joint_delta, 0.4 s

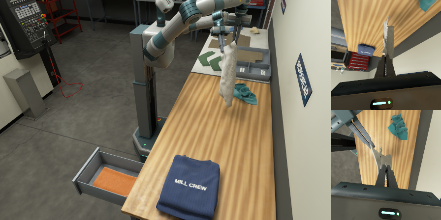R joints 140 19 -120 79 137 -92 145, 600 -122 1386, 0 0 -100, 99 -14 0, 7. L joints 96 33 -68 126 83 -68 44, 528 -42 1287, 33 -65 -69, 83 55 -12, 4. Torso joints 790. Base. Camera 640 -1539 1941, -27 73 -63, 94 33 -2

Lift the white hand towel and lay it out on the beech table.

R510506480511505515572498 L554484496437611427424501 B500500500
